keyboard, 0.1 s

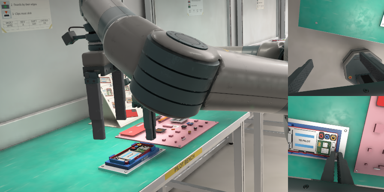R -6 417 1229, 1 100 0, 57 -1 82, 8. L -91 230 782, 0 100 0, 27 0 96, 128. Camera 476, -2 22 98, 100 7 0

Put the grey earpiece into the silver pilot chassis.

R> x3
